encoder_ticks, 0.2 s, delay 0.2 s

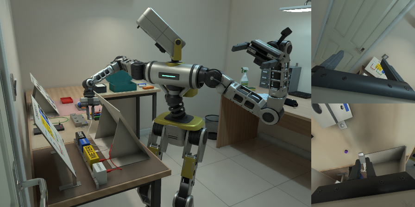R joints 84 128 -108 118 -75 57 105, 200 -474 87, 27 28 -92, -81 58 -7, 16. L joints 11 62 63 120 -79 83 22, 339 405 514, 91 -41 -10, -34 -85 40, 110. Torso joints 425. Base. Camera 1191 522 581, -84 -46 -28, -49 87 2
3004,3502,822,3386,1192,2693,3247,16,2170,2752,2761,3411,1154,2987,2302,110,425,0,0,2048

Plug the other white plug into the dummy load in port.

3041,3373,854,3285,1285,2775,3079,0,2170,2752,2761,3411,1154,2988,2301,110,425,0,0,2048
